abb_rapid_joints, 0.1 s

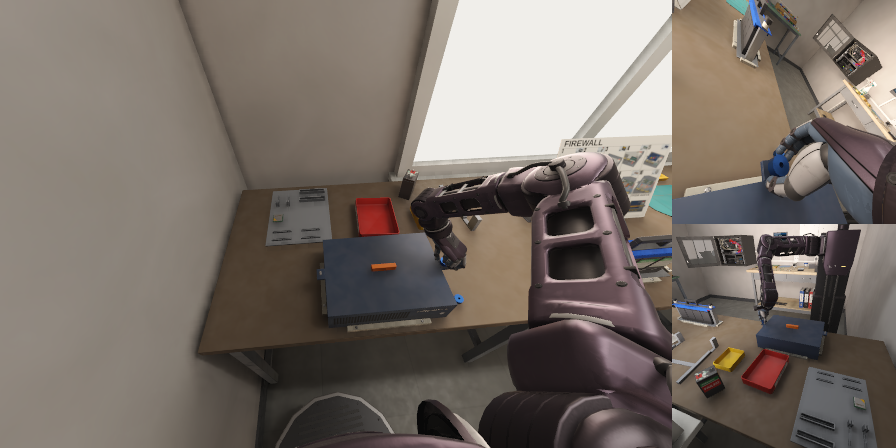R joints 97 47 -142 81 95 -82 167, 417 -397 102, 0 0 -100, -73 -68 0, 28, tips 13 19 104, 20 60 105, 5 60 105, -8 34 56, -18 33 50. Torso joints 761. Base. Head -12 48. Camera 128 -19 660, 65 -14 -74, -21 -98 0
MoveAbsJ [97.4,47.0,-142.0,81.2,95.3,-81.5,167.4], vmax, fine, tool0;
g_MoveTo 27.5;
Set_thumb [12.7,19.5,104.4];
Set_index [19.7,59.6,104.9];
Set_middle [5.0,59.6,105.3];
Set_ring [-8.3,33.8,55.5];
Set_little [-18.3,32.7,50.1];
Set_torso [760.8];
Set_base [0.0,0.0,0.0];
Set_head [-12.1,47.9];

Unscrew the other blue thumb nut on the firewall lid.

MoveAbsJ [97.3,47.0,-142.0,81.3,95.2,-81.4,167.2], vmax, fine, tool0;
g_MoveTo 20.8;
Set_thumb [12.7,24.5,104.4];
Set_index [19.7,55.6,104.9];
Set_middle [5.0,54.6,105.3];
Set_ring [-8.3,33.8,55.7];
Set_little [-18.2,32.8,50.2];
Set_base [0.1,-0.2,0.0];
